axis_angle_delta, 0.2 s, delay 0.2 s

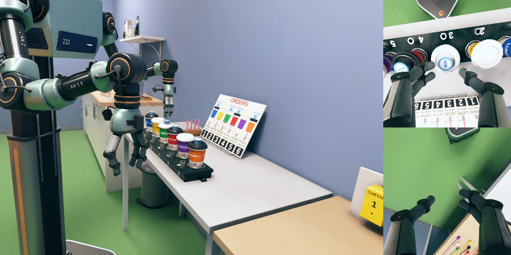R 519 -363 203, 0 0 -100, 30 96 0, 45, tips 0 -32 146, 12 31 147, -12 31 147. L 376 356 202, 0 0 -100, -51 86 0, 45, tips 0 32 145, 12 -31 147, -12 -31 146. Base. Camera 797 -903 459, -21 95 -24, 97 24 7

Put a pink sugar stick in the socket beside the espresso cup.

right position: 0.0 -0.2 0.0; gripper: 4.6; thumb: 0.0 0.0 0.0; index: 0.0 0.0 0.0; middle: 0.0 0.0 0.0
left position: 0.0 -0.2 0.1; gripper: 4.5; thumb: 0.0 0.0 0.0; index: 0.0 0.0 0.0; middle: 0.0 0.1 0.0
base: 0.2 0.7 2.0
